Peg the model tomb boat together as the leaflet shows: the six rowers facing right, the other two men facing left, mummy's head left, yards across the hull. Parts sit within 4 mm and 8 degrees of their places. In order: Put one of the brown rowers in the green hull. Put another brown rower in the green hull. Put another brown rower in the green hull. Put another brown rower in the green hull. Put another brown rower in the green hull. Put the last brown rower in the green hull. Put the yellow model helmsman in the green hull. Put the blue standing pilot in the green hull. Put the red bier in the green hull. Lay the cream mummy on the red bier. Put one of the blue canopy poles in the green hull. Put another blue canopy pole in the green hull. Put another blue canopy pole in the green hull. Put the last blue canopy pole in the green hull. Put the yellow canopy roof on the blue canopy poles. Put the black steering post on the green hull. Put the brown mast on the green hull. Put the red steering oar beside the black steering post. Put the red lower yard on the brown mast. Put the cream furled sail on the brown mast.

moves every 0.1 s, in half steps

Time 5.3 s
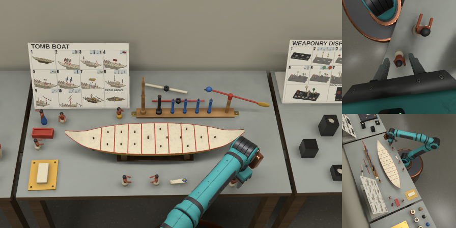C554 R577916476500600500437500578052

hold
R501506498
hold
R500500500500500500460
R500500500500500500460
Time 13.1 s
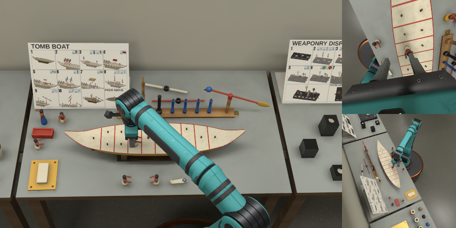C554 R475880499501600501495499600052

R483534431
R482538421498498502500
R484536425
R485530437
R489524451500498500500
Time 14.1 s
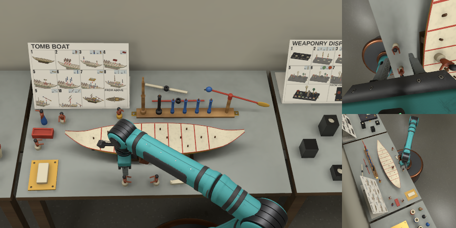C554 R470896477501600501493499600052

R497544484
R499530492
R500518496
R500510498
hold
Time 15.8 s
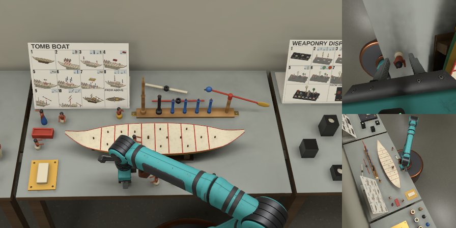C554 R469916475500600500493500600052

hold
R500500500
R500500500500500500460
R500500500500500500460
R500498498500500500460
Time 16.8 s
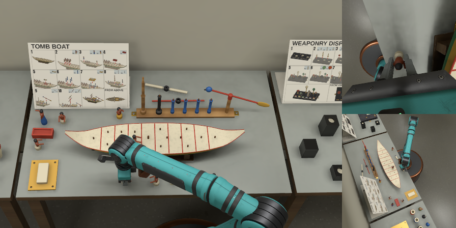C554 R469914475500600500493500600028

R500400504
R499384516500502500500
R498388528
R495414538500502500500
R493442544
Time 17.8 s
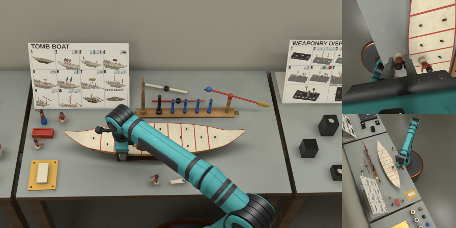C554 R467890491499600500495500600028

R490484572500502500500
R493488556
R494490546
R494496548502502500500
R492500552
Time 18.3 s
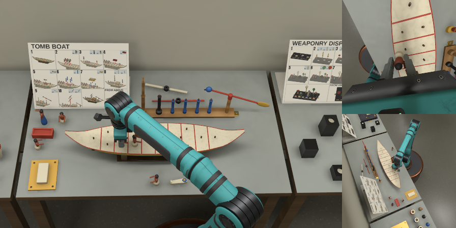C554 R465888503499600500496500600028

R494508542
R497512526
R500512508
hold
hold
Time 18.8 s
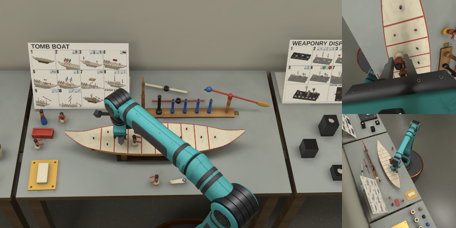C554 R464890508499600500496500600028

hold
hold
R502506498498500500500
R502514498
R500520500
R500522500
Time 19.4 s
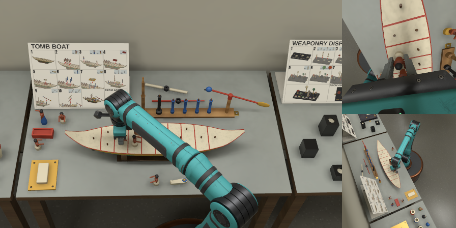C554 R464893508500600499496501600028

R502520498
R502518498
R502514498
R500510498500502500514
hold
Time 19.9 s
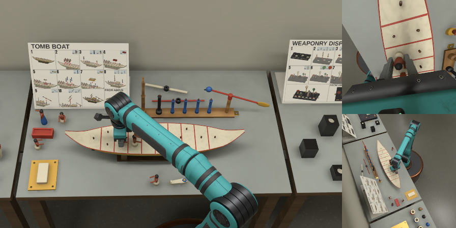C554 R464896508500600499496501600041

hold
hold
R502494498
R502482498
R502466498
R502446498
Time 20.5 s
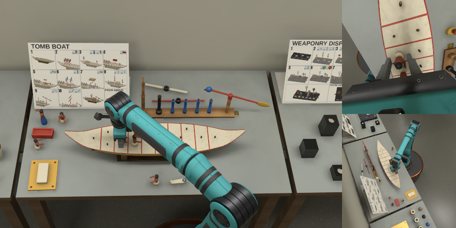C554 R464895508500600499497501600042

R502434500
R500438500500498500500
R498450500500494500500
R490454506500484500500
R475454513500474500510
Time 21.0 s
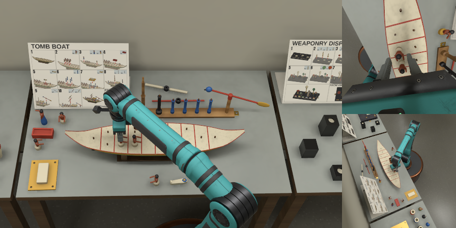C554 R463884508500600499494501600042

R452466529500462500500
R434482539500454500500
R431498542500456500500
R441506534500462500500
R455508526500470500500
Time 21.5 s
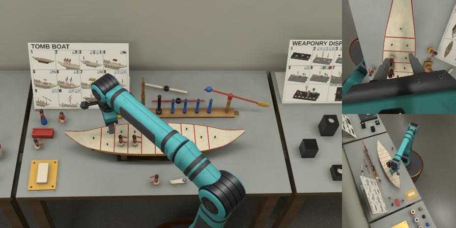C554 R452880515500600499466501594052

R460510524500472500500
R445516534502464501500
R425524545502452501500
R403532558502438501500
R390536567499430502500
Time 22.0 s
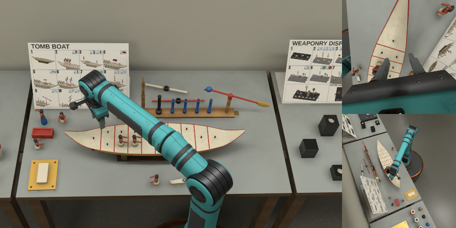C554 R439884523501600500441501581052

R385540572499426502500
R383540572500426503500
R382540573501424501500
R384538571501424502500
R387538568501428502500
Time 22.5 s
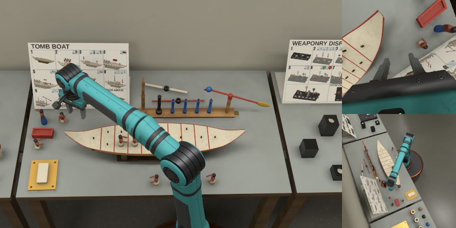C554 R415892538501600499408501539052

R397538564501432502500
R415536551501444502500
R437532540500456502500
R462528523500472502500
R483522511500484502500
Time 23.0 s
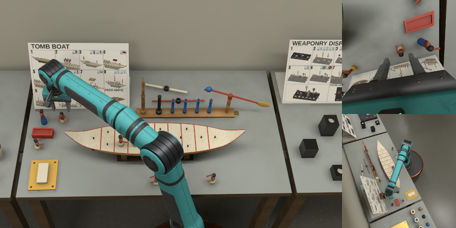C554 R398900548501600499400501502052

R494514502
R500506500
hold
hold
R502498498
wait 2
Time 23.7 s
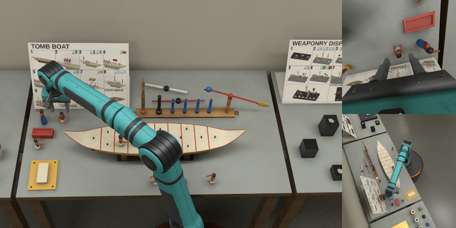C554 R397903549500600499400500499052

R504510498502498502500
R504526496
R504552496
R502568496
R502568498
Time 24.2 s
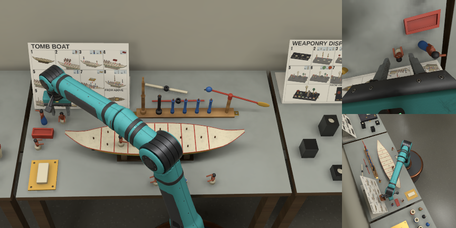C554 R397910549500600500400500498052

R502554498
R502532498
R502516498500500500460
R502504498502500500460
R502500498502500500460
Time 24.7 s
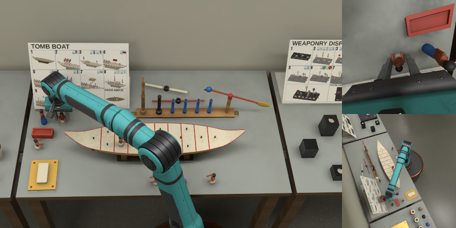C554 R397917549500600500400500498029

R502498498500500500471
R502496500
R502490500
R504480498500498500500
R510470494500490500500
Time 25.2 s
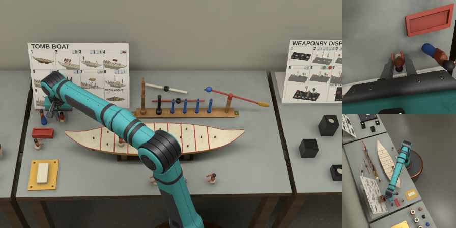C554 R397917549500600500400500498028

R520462488500478500500
R541452479500460500500
R560446470500446500500
R566448468502444500500
R561456470500450500500
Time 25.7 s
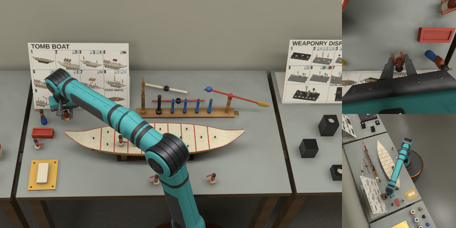C554 R405908545500600500404500471028

R547468476500462500500
R539474481500468500500
R547472477500462500500
R565462467500450500500
R586450456500432500500
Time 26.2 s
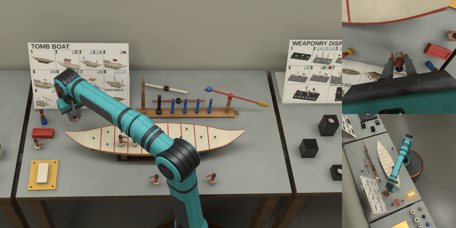C554 R415902540500600500416500445028

R601442449500422500500
R600442449500420500500
R590448454500428500500
R571458465499442498500
R554468473499456498500
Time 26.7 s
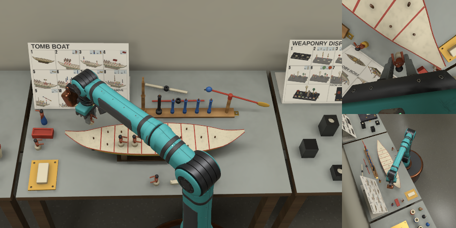C554 R433892531499600500454500411028

R543474478499466498500
R541478480500468500500
R556476472500458500500
R569478466500448500500
R567492465500448500500
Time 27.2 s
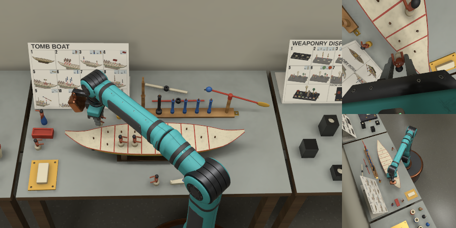C554 R443887526500600500481500402028

R554510472500454500500
R532520482500468500500
R516522491500480500500
R506514496
R504508498
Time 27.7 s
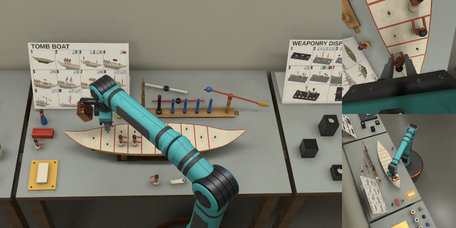C554 R450890522499600500504500400028

hold
hold
hold
R500506498502500498500
R500516498
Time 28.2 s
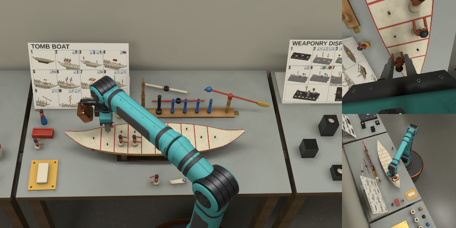C554 R450892522500600500504500400028

R500524498
R500526498
R502520498
R502514498500502500514
R502506498
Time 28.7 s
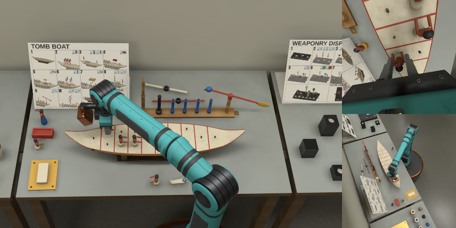C554 R450896522501600501504501400041

R502502498
hold
R502496498
R502482498
R502466498
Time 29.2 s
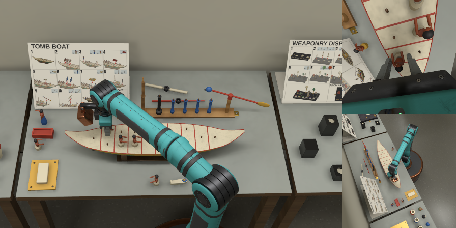C554 R450895522500600501503501400042

R502444498
R502432498
R502436498
R504450494
R519460483500498500500
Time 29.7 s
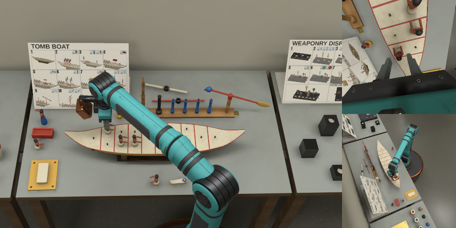C554 R450884522500600501503501400042

R537464465500496500510
R556466450
R565474441500496500500
R557482447
R546488458
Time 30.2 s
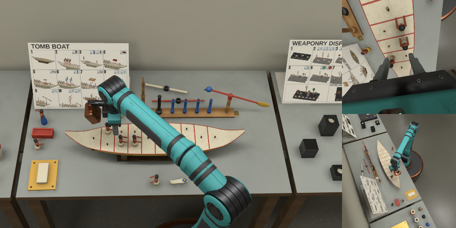C554 R460879512500600501506501400052

R540494462500498500500
R545496459500496500500
R562500442
R581508423500494500500
R597522411500494500500
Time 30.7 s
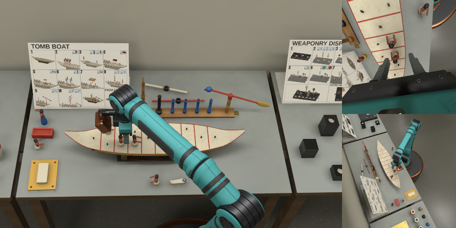C554 R472880502500600501509501400052

R602538406500494500500
R601554407498494500500
R595564411498494500500
R590568415498494500500
R582568423500494498500
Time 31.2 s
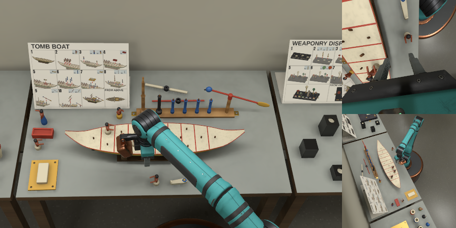C554 R491891484500600500513500401052

R567562436
R549554452500496500500
R530542472
R514532486
R505518495
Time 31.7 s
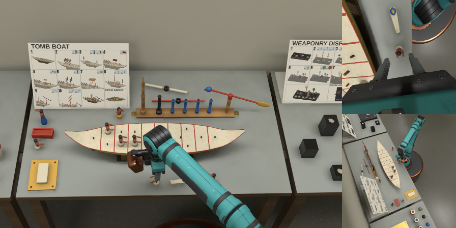C554 R500901476500600501515501401052

R501510496
R500504498
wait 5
R498498500
R498500502
hold
